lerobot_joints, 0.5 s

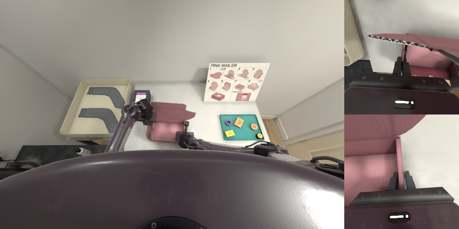R joints 21 26 -87 79 14 -56 79, 393 -87 21, 50 -8 -86, -8 -100 4, 20. L joints 2 5 -11 87 -45 -88 52, 423 150 123, 0 8 -100, -8 -99 -8, 2. Torso joints 945. Base. Head 0 63. Camera 115 0 856, 45 0 -89, 0 -100 0
{"right_j1.pos": 21.0, "right_j2.pos": 26.2, "right_j3.pos": -87.0, "right_j4.pos": 78.5, "right_j5.pos": 14.4, "right_j6.pos": -55.7, "right_j7.pos": 78.9, "right_grip.pos": 18, "left_j1.pos": 2.1, "left_j2.pos": 5.2, "left_j3.pos": -11.2, "left_j4.pos": 87.1, "left_j5.pos": -45.5, "left_j6.pos": -88.3, "left_j7.pos": 51.8, "left_grip.pos": 2, "t1.pos": 945.2, "forward.pos": 0.0, "left.pos": 0.0, "turn_left.pos": 0.0, "pan.pos": -0.1, "tilt.pos": 63.0}

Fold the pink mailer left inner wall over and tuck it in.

{"right_j1.pos": 21.5, "right_j2.pos": 25.1, "right_j3.pos": -89.9, "right_j4.pos": 76.1, "right_j5.pos": 17.7, "right_j6.pos": -55.0, "right_j7.pos": 78.8, "right_grip.pos": 18, "left_j1.pos": 2.2, "left_j2.pos": 5.1, "left_j3.pos": -12.0, "left_j4.pos": 87.1, "left_j5.pos": -45.0, "left_j6.pos": -87.9, "left_j7.pos": 52.2, "left_grip.pos": 31, "t1.pos": 944.2, "forward.pos": 0.0, "left.pos": -0.1, "turn_left.pos": 0.0, "pan.pos": 0.1, "tilt.pos": 62.9}
